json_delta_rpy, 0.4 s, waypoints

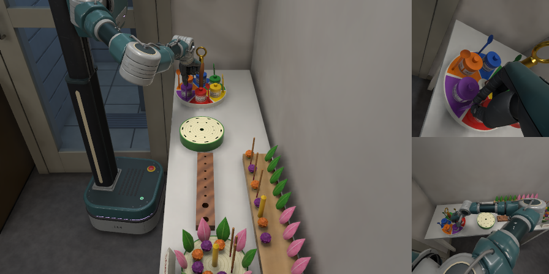R 361 -10 117, -4 -5 -100, 16 98 -6, 0, tips 15 37 124, 16 53 125, 6 46 63, -10 42 56, -22 42 51. Base. Camera 560 -1229 841, -7 76 -64, 99 10 2

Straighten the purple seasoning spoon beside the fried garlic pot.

{"arm": {"position": {"x": 0.9, "y": -0.9, "z": -0.1}, "thumb": {"thumb_x": 0.0, "thumb_y": -0.2, "thumb_z": 0.0}, "middle": {"middle_x": 0.0, "middle_y": -1.4, "middle_z": 0.7}, "ring": {"ring_x": -0.1, "ring_y": 0.2, "ring_z": -0.1}, "little": {"little_x": 0.4, "little_y": 0.0, "little_z": -0.2}}, "base": {"forward": 0.1, "left": 0.0, "turn_left": 0.0}}
